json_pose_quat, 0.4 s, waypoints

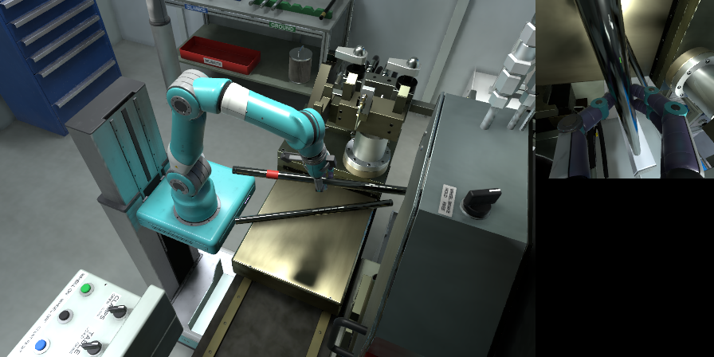R 435 73 205, 22 29 -93, -15 95 26, 14, tips 0 -16 122, 10 11 123, -10 15 123. Camera 565 -558 949, -27 59 -76, 91 41 -1
{"arm": {"position": [0.435, 0.073, 0.205], "rotation": [0.119, -0.060, 0.981, 0.140], "gripper": 0.014, "thumb": [0.000, -0.016, 0.122], "index": [0.010, 0.011, 0.123], "middle": [-0.010, 0.015, 0.123]}}

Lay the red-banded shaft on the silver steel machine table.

{"arm": {"position": [0.442, 0.028, 0.079], "rotation": [0.130, -0.128, 0.980, 0.081], "gripper": 0.000, "thumb": [0.000, 0.015, 0.104], "index": [0.010, -0.010, 0.111], "middle": [-0.010, -0.009, 0.111]}}
